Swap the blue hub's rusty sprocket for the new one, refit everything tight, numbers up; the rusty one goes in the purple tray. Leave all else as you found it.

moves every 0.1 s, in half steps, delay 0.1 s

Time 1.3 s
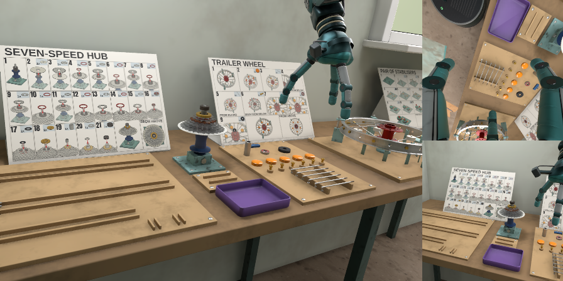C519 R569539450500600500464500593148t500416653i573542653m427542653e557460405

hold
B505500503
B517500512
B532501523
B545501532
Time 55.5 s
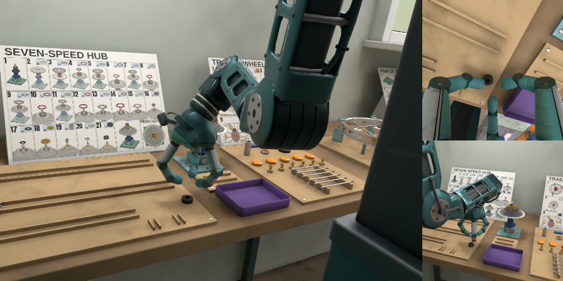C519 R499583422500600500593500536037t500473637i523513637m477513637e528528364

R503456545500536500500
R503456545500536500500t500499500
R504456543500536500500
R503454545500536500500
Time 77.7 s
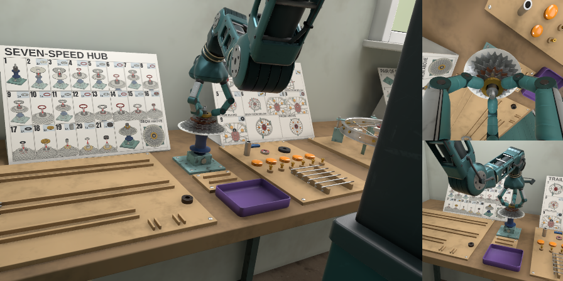C519 R503560476500600500545500411035t500475637i522513637m478513636e523515397

R498504499500464500500t500501498i496497497m504498497
R500504500498426499500m503498498
R500502500498400499500t500503499i495497498m504498498
R500502500500390500500
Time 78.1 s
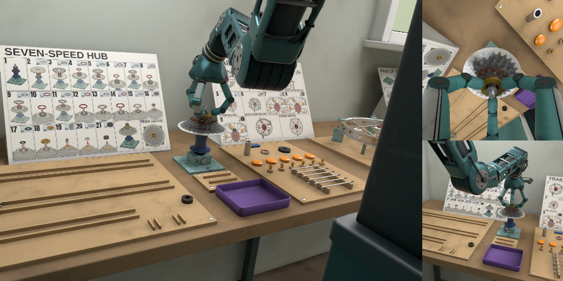C519 R503560475500600500572500431034t500474635i522512636m479512636e524515398

R498502499500388500500t500504499i494496498m505497498
R498502499498388499500i493496497m506496498
R498502499497388501500t500505498i492495496m507496497
R498504499497388501500
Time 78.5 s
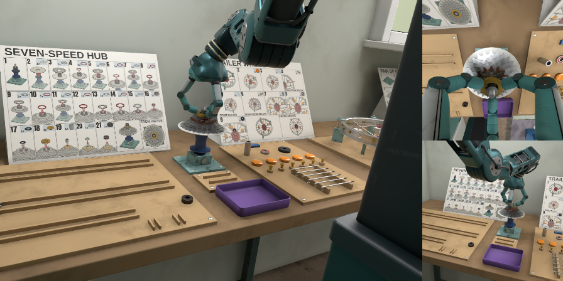C519 R503560476501600501600499496034t500474636i522512636m479512636e526506409

R498504499500392500500i493496497m506496497
R498504499500410500500t500501499i498498499m502499499
R499504497498440499500t500499500i501500500m499500500
R499502497498488499500t500498500i501501500m499501500
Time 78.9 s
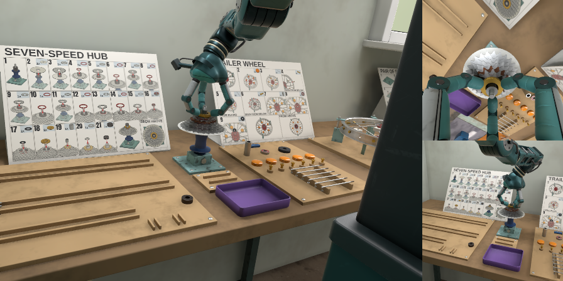C519 R503560476499600500571500570034t500474636i522512636m479512636e523489423

R499502497499536497500t500497500i502501500m498501500
R501502498501576498500t500497500i502501500m498501500
R501502498501602498500t500497500i504502500m497502500
R500500500501612498500m497502500
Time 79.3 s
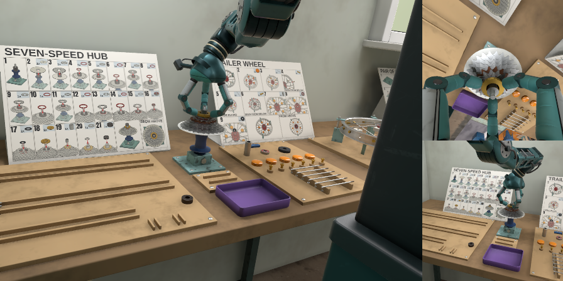C519 R503560475500600500585500553039t500471636i523514636m477514636e524494420

R502500501502614501500
R500500500502614501500
R500500500502612501500t500501501i498499501m502499501
R498500499503610499500t500503501i496498501m504498501
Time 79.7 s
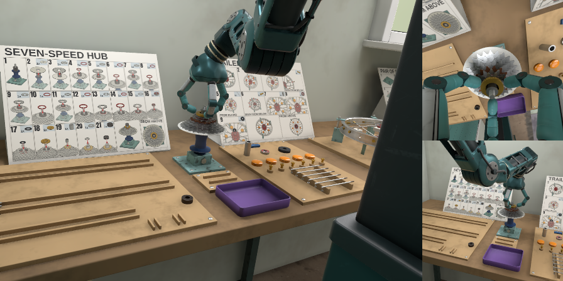C519 R503560475500600499592499462045t500469636i526515636m474515636e526509405

R498500499501606498500i496498500m504498500
R497500501502588501500t500505500i496497500m504498500
R499500502502560501500t500504500
R500502500501512498500t500499500i499500500m501500500
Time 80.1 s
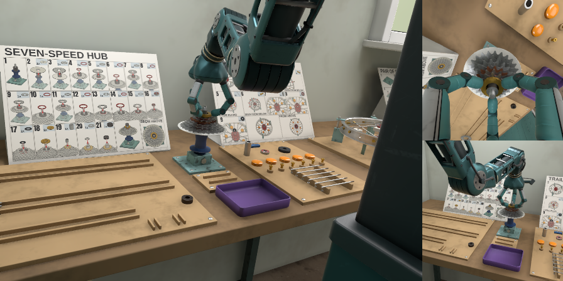C519 R503560475499600500546500411035t500473637i522513637m478513637e523515397

R500502500499464497500t500501498i496497497m504498497
R501502498498424499500m505497497
R502500501500400500500
R501502503500388500500m503498499
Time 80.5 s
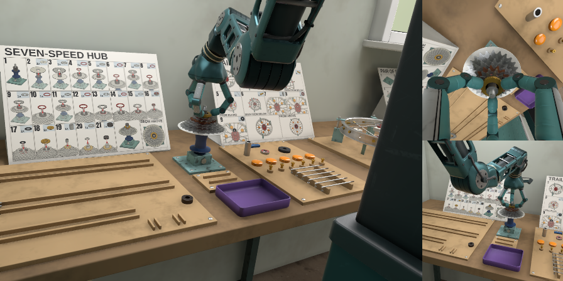C519 R503560475501600500572499430034t500473636i522512636m479512635e524515398

R501502503499386502500t500502499
R499502502499388502500
R499502502499388502500
R499502502497386501500
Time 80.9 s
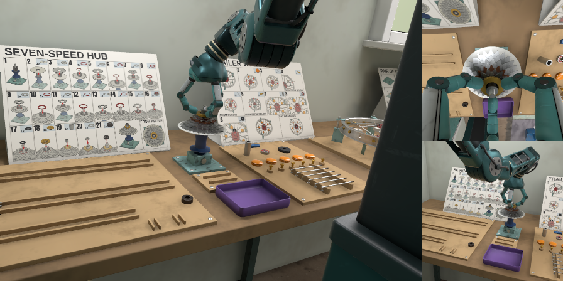C519 R503560475501600501600499506034t500473635i522512636m479512635e526506409

R497502501497390501500i497498498m502499499
R497502501497410501500t500501500i499499500m501500500
R496502500499434502500t500499500i501500500m499500500
R496502498500464500500t500498500i501501500
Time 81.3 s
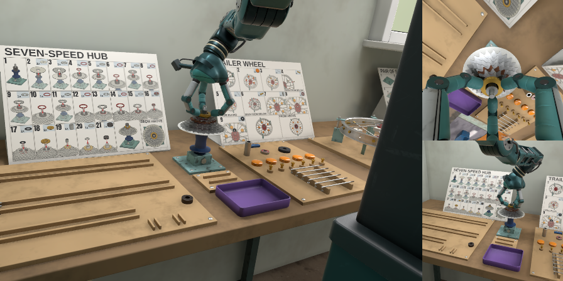C519 R503560476500600500571500570034t500473635i521512636m479512635e523489423

Rt500497500i502501500m498501500
R499500497498498499500t500497500i503502500m498501500
Ri503502500m497502500
hold
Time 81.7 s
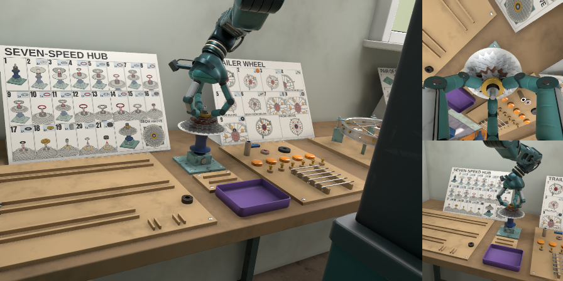C519 R503560475500600500564500577040t500470635i524514636m477514635e522483426

R500500500500502500500i502501500m498501500
R500498500500516500500m499501501
R502498501500536500500t500500501
R502500501500566500500
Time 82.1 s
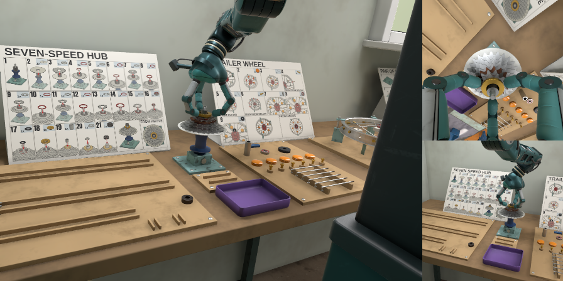C519 R503560476500600500567500574044t500469635i526515636m474515635e522485425

R500500500500592500500m499500501
R499500497500606500500
R499500497502610501500
R499500497502610501500
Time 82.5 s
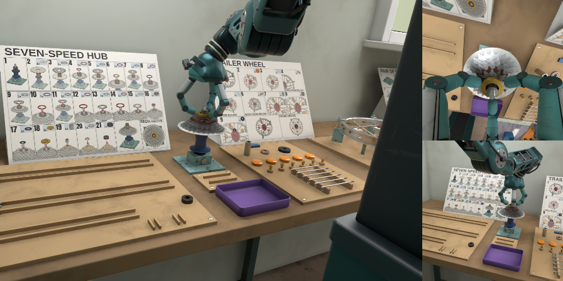C519 R503560476500600499599500511045t500469636i527515636m474515637e526501414

R499500497500610500500t500503500i498499500m502499500
R500500500500612500500t500506500i496498500m505497500
R500500500501610498500
R498500499501596498500t500504500i496498500m504498500
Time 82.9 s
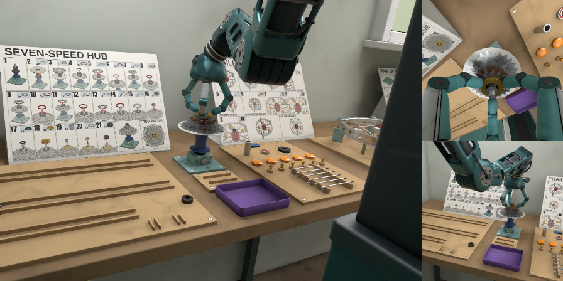C519 R503560476500600499575500434038t500473636i524514636m476514637e525513401

R498500499503576499500t500500499i499499499m502499498
R500502500502526501500t500502498i497498498m504498497
R501502498500472500500
R503502499498428499500t500503499i495497498m504498498
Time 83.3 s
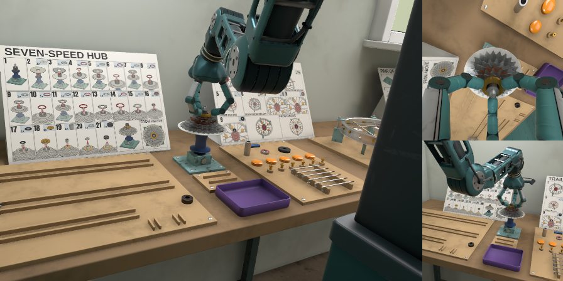C519 R503560476500600500546500411034t500474636i522513636m479512635e523516396

R503502499498402499500t500504499m505497498
R503502499498390499500i494497498
R503502499500386500500i494496497m506496497
R502502501499386502500t500505498i493496496m507496496
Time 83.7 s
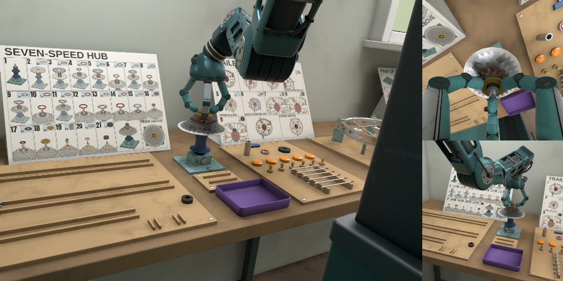C519 R503560475501600500593499463034t500474636i522513636m479512636e525512402

R502504501497386501500
R502504501497386501500t500506497i491495495m509495495
R502504501497390501500t500505498i493496496m507496496
R500502500497408501500t500502500i497498499m503498499
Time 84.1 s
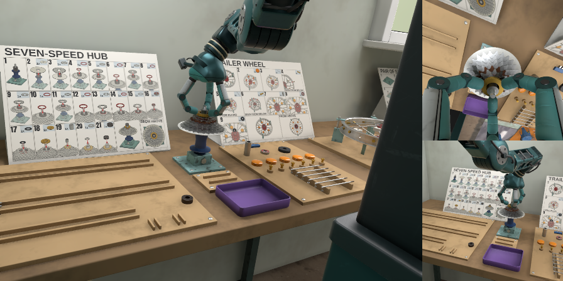C519 R503560475500600501590499544034t500474636i522513636m479512636e525499416

R500502500498432499500t500499500i501500500m499500500
R500504500498474499500i501501500m499501500
R500506500499518502500t500498500i502501500m498501500
R500504500500560500500t500497500i503502500m497502500
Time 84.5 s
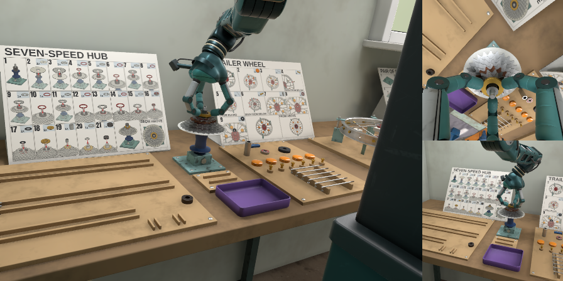C519 R503560476500600500569500572036t500473635i523513636m478513636e522486425

R501502498500590500500t500496500i503502500m497502500
R499500497500606500500
R499500497500610500500t500499501m498501501
R499500497502612501500
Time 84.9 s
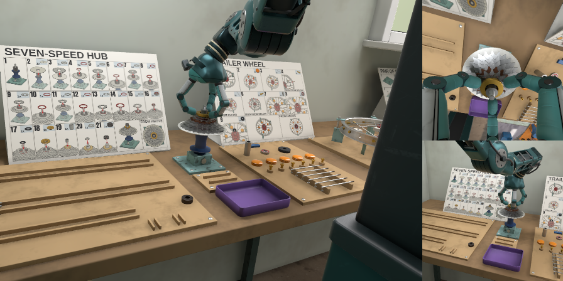C519 R503561476501600500597499523043t500469635i526515636m475514636e525501414

R499500497502612501500t500500501i499499501m501500501
R499500497502610501500t500503500i496498500m504498500
R498500499502610501500t500503500i496498500
R498500499500598500500t500505500i496497500m504498500
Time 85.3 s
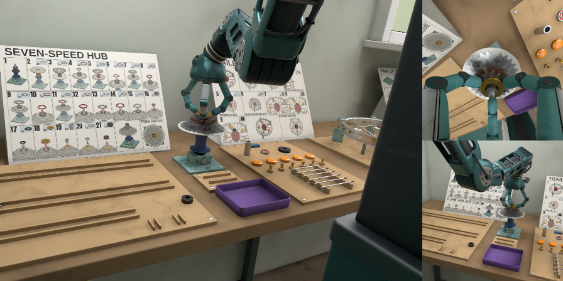C519 R503560475500600500577500436039t500471636i524514636m477514637e525513401

R498500499500580500500t500501499i499499499m501499499
R497502501500536500500t500503498i495497497m505497497
R497502501500486500500t500505498i493496496m508495495
R499500502500446500500t500503499i496497498m505497497
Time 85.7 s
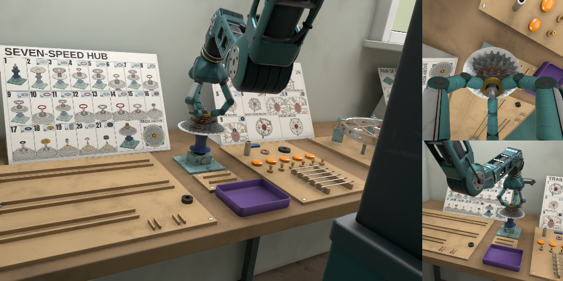C519 R503560475500600500543500410034t500473635i522513636m479512636e522516396

R499502502500422500500i495497497m505497497
R499502502500410500500t500503499i494496497m506496497
R499502502500406500500t500504498i493496496m507496496
R499502502500408500500m508496496
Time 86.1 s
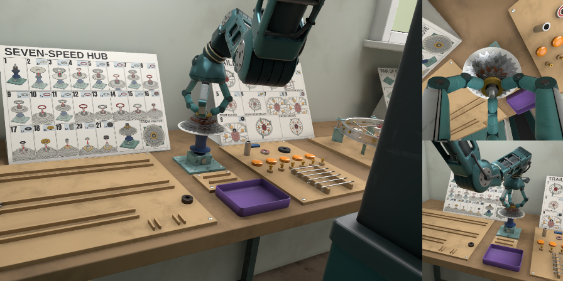C519 R503560475501600500585500448034t500474635i522513636m479512636e525513400

R499502502497408501500t500505498i492495495
R499502502497408501500i491495495m509495495
R497502501499410502500
R498502499499424502500
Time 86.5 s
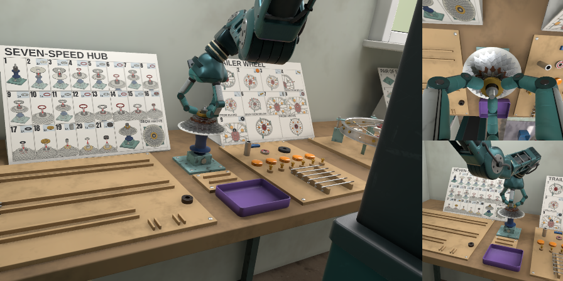C519 R503560476501600500599499512034t500474635i522513636m479512636e526505411

R498500499498442499500
R498498499498466499500
R498492499i492495495m508495496
R498480499i491495495m509495495
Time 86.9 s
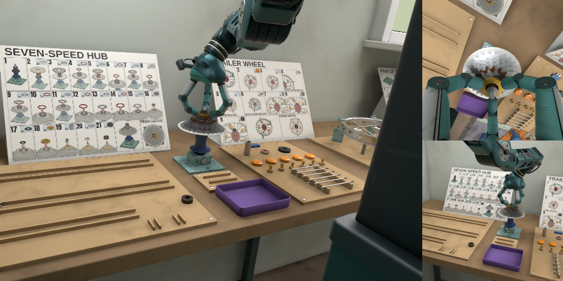C519 R503560476500600500589500546034t500474635i522513636m479512636e525497418

R498466499i491495494
R498456499t500505497m509495494
R499460497t500499503i504502504m495503504
R499466497t500498503m493504505
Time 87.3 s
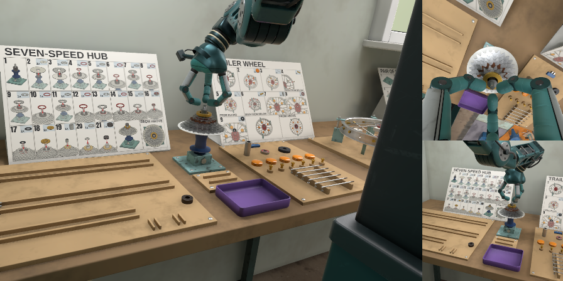C519 R503553475500600500589500546019t500479633i514508631m487508631e525497418

R500468500
R502478501
hold
hold
